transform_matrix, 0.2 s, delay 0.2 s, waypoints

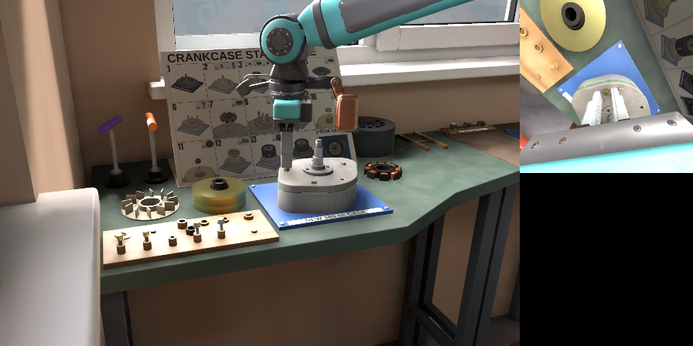R 686 -176 87, 0 0 -100, 6 -100 0, 18. Base. Camera 611 690 396, 14 -92 -36, -99 -14 -1
matrix: 0.998 0.056 0.000 0.686 0.056 -0.998 0.003 -0.176 0.000 -0.003 -1.000 0.087; gripper: 0.018
base: 0.000 0.000 0.000

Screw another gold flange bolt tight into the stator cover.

matrix: 0.860 0.511 -0.002 0.733 0.511 -0.860 0.004 -0.120 0.000 -0.005 -1.000 0.106; gripper: 0.021
base: 0.001 0.000 0.000
